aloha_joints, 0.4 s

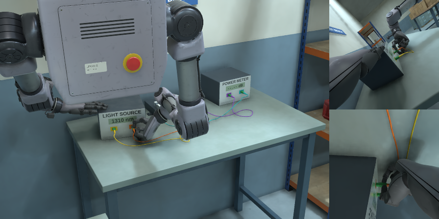R joints 3 8 88 56 -73 128, 497 -164 49, 59 80 -8, -27 11 -96, 0, tips 15 36 108, 22 55 109, 5 45 62, -12 43 56, -28 40 51. L joints 39 -6 42 58 -80 -95, 571 9 74, 3 -42 -91, -2 90 -42, 29, tips 56 -104 74, 30 -143 97, 5 -153 102, -20 -144 97, -44 -122 85. Torso joints 606. Base. Camera -971 153 789, 87 -28 -40, -32 -95 -3
[0.688, -0.110, 0.739, 1.013, -1.395, -1.654, 0.30, 0.056, -0.104, 0.074, 0.030, -0.143, 0.097, 0.005, -0.153, 0.102, -0.020, -0.144, 0.097, -0.044, -0.122, 0.085, 0.047, 0.148, 1.539, 0.980, -1.270, 2.226, 0.00, 0.015, 0.036, 0.108, 0.022, 0.055, 0.109, 0.005, 0.045, 0.062, -0.012, 0.043, 0.056, -0.028, 0.040, 0.051, 0.606, 0.000, 0.000, 0.000]

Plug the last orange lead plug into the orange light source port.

[0.673, -0.132, 0.745, 0.897, -1.375, -1.615, 0.15, 0.055, -0.104, 0.074, 0.026, -0.122, 0.114, 0.004, -0.132, 0.120, -0.018, -0.139, 0.103, -0.044, -0.122, 0.085, 0.060, 0.146, 1.531, 0.977, -1.275, 2.231, 0.00, 0.016, 0.046, 0.103, 0.021, 0.045, 0.103, 0.005, 0.045, 0.062, -0.012, 0.043, 0.055, -0.028, 0.041, 0.051, 0.605, 0.000, 0.000, 0.000]
